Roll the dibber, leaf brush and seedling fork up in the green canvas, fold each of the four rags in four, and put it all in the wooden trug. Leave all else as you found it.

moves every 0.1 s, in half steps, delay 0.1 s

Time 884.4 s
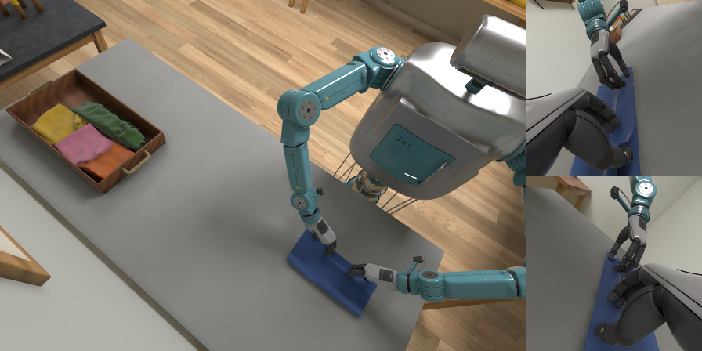C561 R581741316513598484562479424036t515522624i521572625m504572625e541644382 L612742291481598506594520474035t515478624i521428626m504428625e706665284

Rt500500501
L501502497
L503502498
L507502496
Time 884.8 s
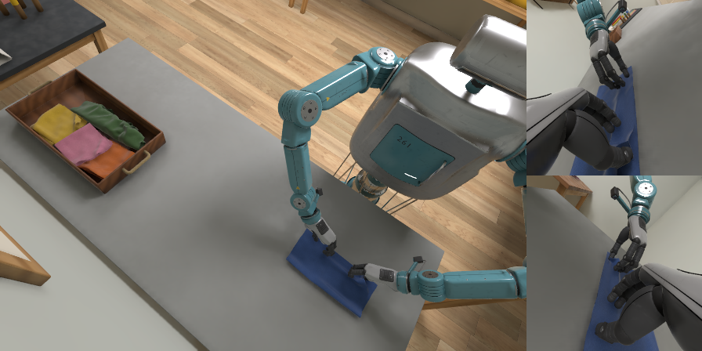C561 R581741316513598484563480425035t515522625i521572625m504572625e542644381 L612742291480598505594520474035t515478624i521428626m504428625e706665284

R500502500t500499500 L509504495t500502500
L509504495
L510504494t500503500
L513504494t500504501
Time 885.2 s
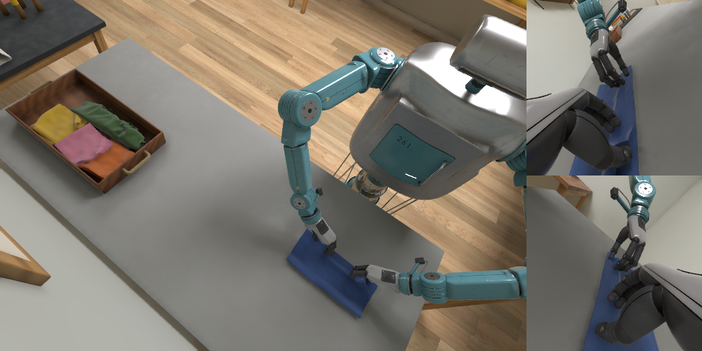C561 R581741316513598484563480425035t515522625i521572625m504572625e542644381 L614742290480598505594520474033t515476624i521428626m504428625e707665284

L515504493t500505501
Rt500498499 L515504493
L515506493t499506501
L515506493
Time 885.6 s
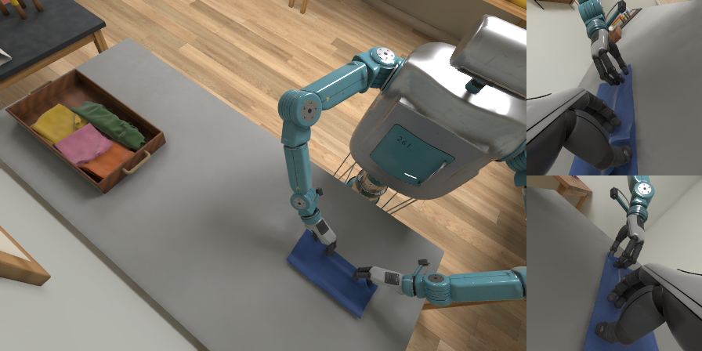C561 R581741316513598484563480425035t515522624i521572625m504572625e542644381 L616742289480598505594520474033t515476624i521428626m504428625e710666284

L516506492t499507501
L516506492t499508501
Rt500498501 L515508493t499509501
R500502500 L515508493
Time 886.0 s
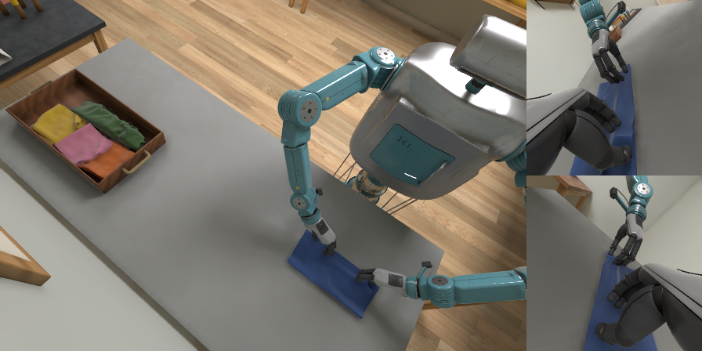C561 R581741316513598484563479425036t515522624i521572625m504572625e542644381 L619742287480598505594521474033t515476624i521428626m504428625e713666285

Rt500498501 L515506493t500510501
L511506495
Lt500511501
hold
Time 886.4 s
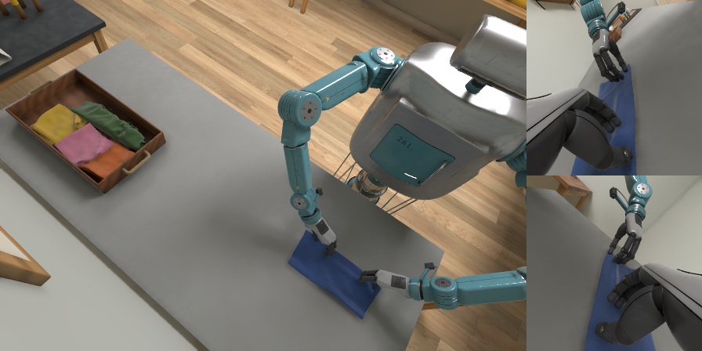C561 R581741316513598484563479425035t515522624i521572625m504572625e542644381 L621742286480598505594521474034t515477624i521428626m504428625e714666285

Rt500496500 L504508500
Rt500496501
Lt500510501
Rt499496501
hold
R500498500 L504504500
R500492500t499495500 L504498500
R499486498 L506492499502500499500
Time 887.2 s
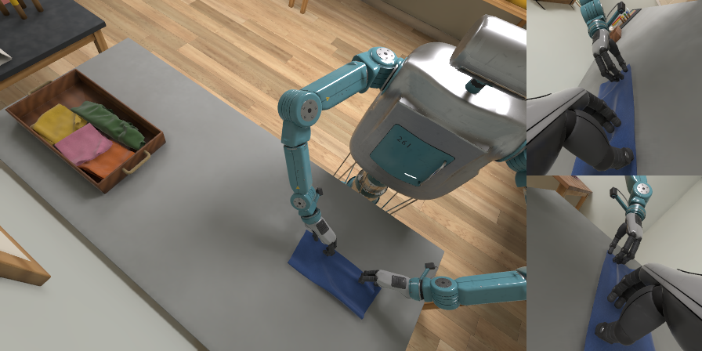C561 R581741316513598484563480425037t515521625i521572625m504572625e542644381 L621742286480598505594520474037t515481625i521428626m504428625e715666285

R499480498498502501500t500498500i500501500m500501500e491492512 L504484500
R501480495501498502500t501496499i500507500m500507500e498486504 L507474500502496499500t500501500
R504482491505494504500e514474480 L513468499501492497500t500494500
R509484476507490507500e532464457 L530462496500486496500t500492500
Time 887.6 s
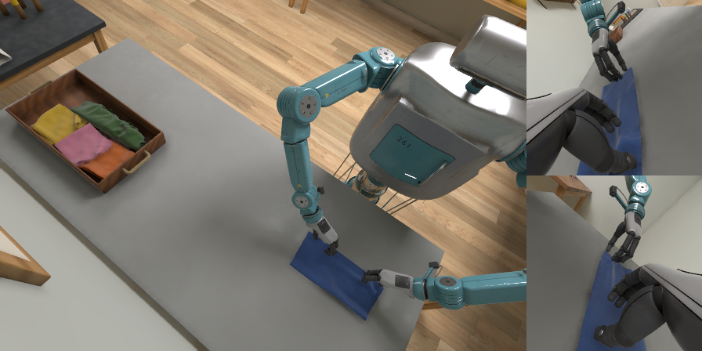C561 R581737316513598485563480425044t515516624i521576625m504576625e541642383 L623738286481598505595520476044t515487625i521428626m504428625e716664285

R516484457508486509500t500500501i500501500m500501500e546470444 L550458493499482494500t500493499
R522488447510484508500t500495500i500505500m500505500e552484443 L563454492499480494500t500496499
R522492444511484510500i500506500m500505500e554498443 L565454491500480493500
R523496446508486509500t500495500i500505500e553506449 L558454491500482493500
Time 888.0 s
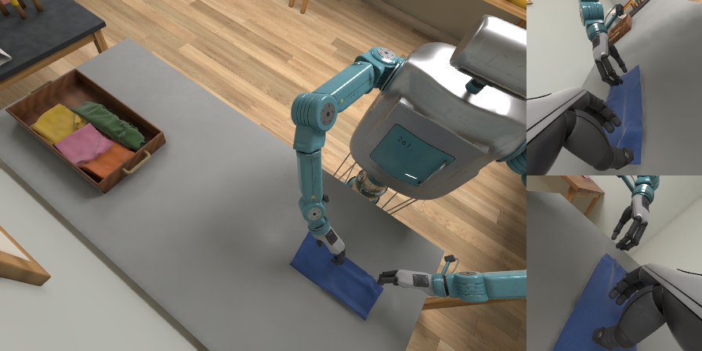C561 R585735307508599492572489431053t515513624i521581625m504581625e549636372 L633729284485599502598516488036t515479624i521428626m504428625e725653284

R525500449507488507500e549512458 L552458489500482493500
R524504455507488507500e547520462 L546462491500482493500
R523506458504490507500e546524465 L541464491500484493500
R521506461503490505500e542526472 L536468490500486496500
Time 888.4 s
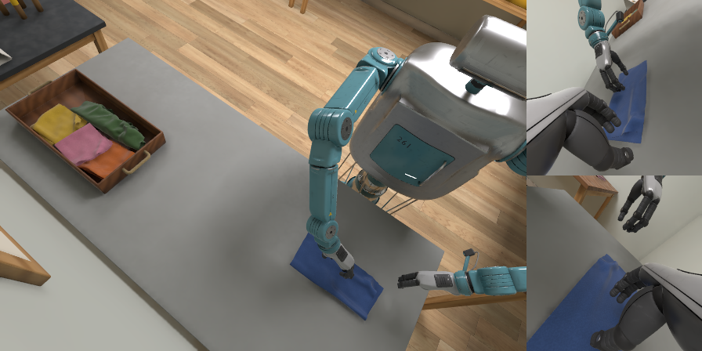C561 R589735297502600498578497438060t515509624i521584625m504584625e560638363 L644720282489599500599511501036t515479624i521428626m504428625e737646289

R519506465503492505500e536530478 L530472491500488496500
R513506478502494503500e523522488 L520482495501492497500
R505504490501498502500e510512496 L508492498
Re502504499
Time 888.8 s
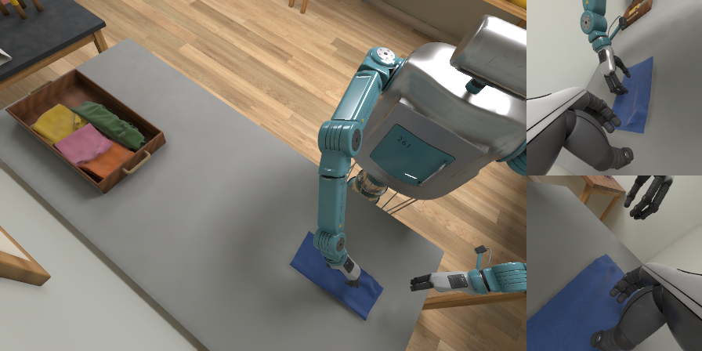C561 R592736291500600500582500442060t515509625i521584625m504584625e567644358 L650715281491600500599509509036t515479624i521428626m504428625e744644293

hold
hold
R506504499500502500500
R512510497
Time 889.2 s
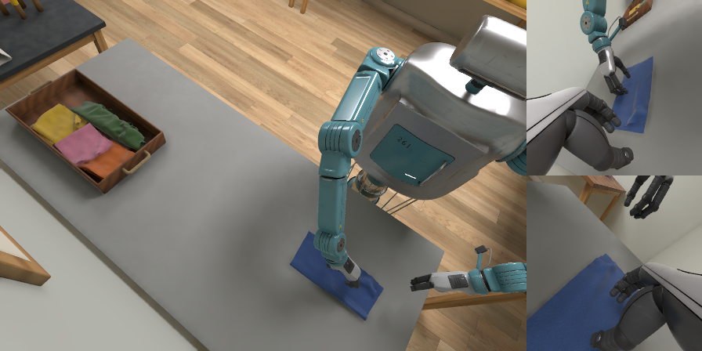C561 R593736291499600500581500442060t515509625i521584625m504584625e568644358 L650715281492600500599508508036t515479624i521428626m504428625e744644293

R514516496499504498500
R510520496e499524503
R503520498e498526504
R500520500e500522504
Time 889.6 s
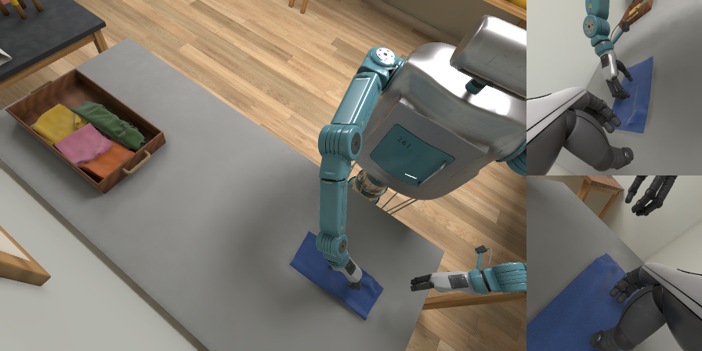C561 R595740291500600500580500440060t515509625i521584625m504584625e569647358 L650715281491600500599509508036t515479624i521428626m504428625e744644293

Re501512502
R500504500
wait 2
R500502500
R500506500
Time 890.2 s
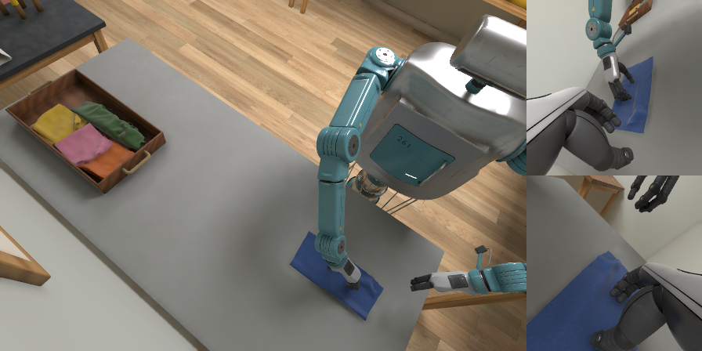C561 R595742291500600500580500440060t515509625i521584625m504584625e569650359 L650715281491600500599509508036t515479624i521428626m504428625e744644293

R500508500
R500508500
R500508500
R500508500
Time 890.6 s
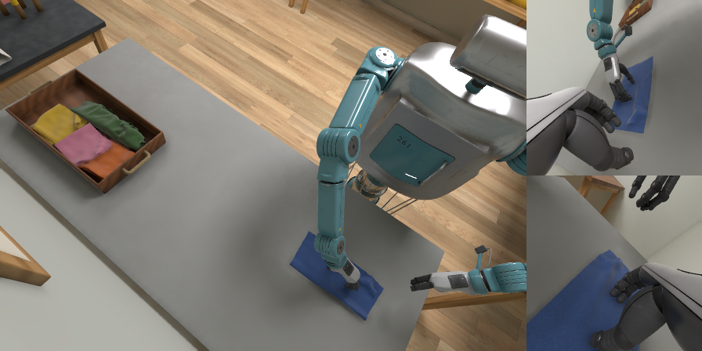C561 R595743291500600500580500440060t515509625i521584625m504584625e569651359 L650715281492600500599508508036t515479624i521428626m504428625e744644293

R500510500t500504500i500498500m500499500
Rt500511499i500494500m500497500
Rt501517499i500490500m500495500
R501508502t501518498i500490499m500495499
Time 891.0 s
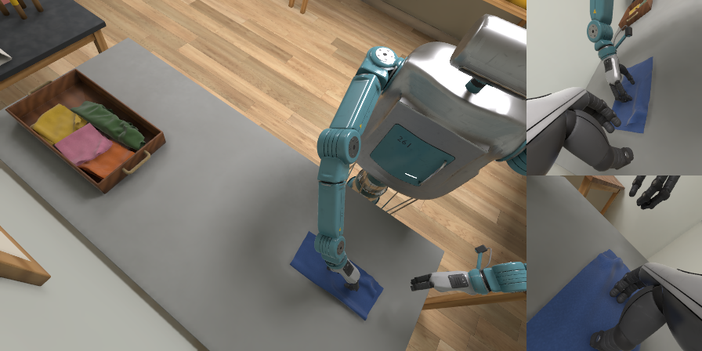C561 R595743290500600499580500440058t515509624i521583625m504583625e570652358 L650715281491600500599509508036t515479624i521428626m504428625e744644293

Rt501516498i500490499m500494499
Ri500492499m500494500
R499506503t500507499i500493499m500494500
Rt500501501i500495500
